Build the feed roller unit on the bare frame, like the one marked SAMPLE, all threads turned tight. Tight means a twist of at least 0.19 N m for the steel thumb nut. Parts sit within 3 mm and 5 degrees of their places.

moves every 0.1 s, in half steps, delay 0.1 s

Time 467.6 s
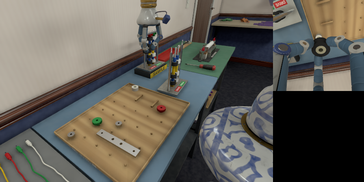C531 R509544411499600500402499482029t500482646i522512646m478512647e548462342

R589480556500476497500
R589484556500476500500
R589488556500478500500
R585494554500482500500
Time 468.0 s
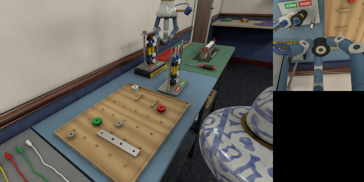C531 R526541422500600500406500467029t500482646i522512646m478512647e555461347

R566504543502490499500
R547510530
R522508513
R505502504500500500500
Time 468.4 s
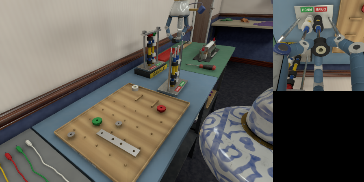C531 R542541431500600500409500459029t500482646i522512646m478512647e558462353

R500498500
hold
R500502500
R500518500
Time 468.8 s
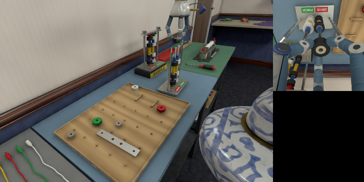C531 R542541432500600500409500458029t500482646i522512646m478512647e558462353

R502532499
R502532499
R502528499
R500538500
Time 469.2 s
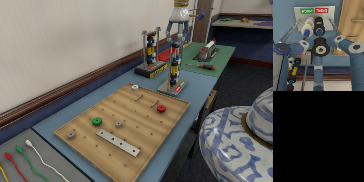C531 R542547431500600500409500458029t500482646i522512646m478512647e558463354

R500550500
R500550500e484512509
R500542500t500506497i488496495
R500524500
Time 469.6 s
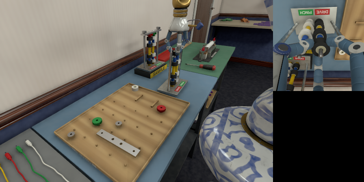C531 R542558432500600500409500458029t500482646i522512646m478512647e555465356

hold
hold
Rt500506498m513495495
Rt500505498i492497497m510496496
R500498500t500502499i497499499m504499499
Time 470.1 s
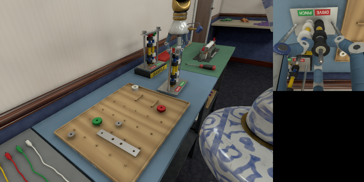C531 R542560432500600500409500459029t500482646i521512646m477512647e555465357

R500496500t500499500i501500500m499500500
R500496500i501501500m499500500
R500492500t500498500i501501500m499501500
R500474500t500498500i502501500m498501500
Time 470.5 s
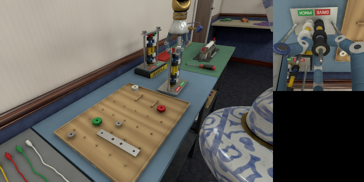C531 R542559432500600500409500459032t500481646i523513646m476513647e555465357

R497452500t500493500i504503500m496503500
R489430498500502500500t500490500i505503500
R473422497500504500500i503502500m498502499
R440446497500512500500i501500500
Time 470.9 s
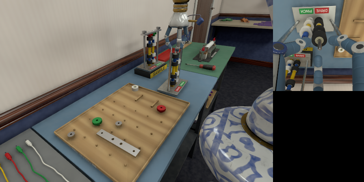C531 R541549431500600500409500459043t500474646i526515646m473515647e556463354

R414486494499518498500t500498500
R404524494499522498500
R408546493500522500500
R415562493501522502500m501500500
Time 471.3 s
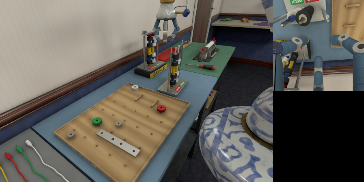C531 R528543431501600500405501468047t500469646i528516646m472516646e550466355

R424572494501522502500
R429578495500524500500e447544512
R435582496500522500500e447548512
R438586496501522502500e451550511
